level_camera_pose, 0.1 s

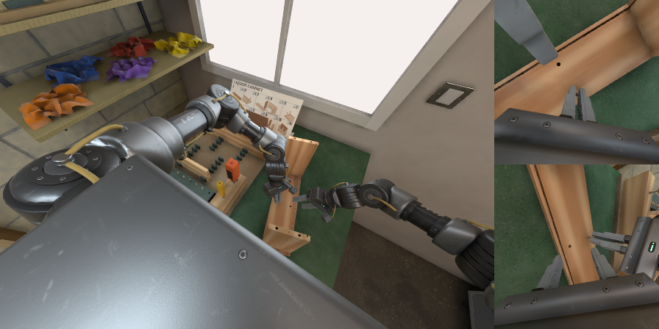R 230 682 268, -59 78 19, -75 -62 23, 54. L 141 716 295, 15 95 -27, -88 0 -48, 6. Base. Head 34 55. Camera 761, 0 82 57, 100 0 0
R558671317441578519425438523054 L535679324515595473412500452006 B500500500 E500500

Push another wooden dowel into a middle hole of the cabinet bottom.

L535680324515595473412500452000
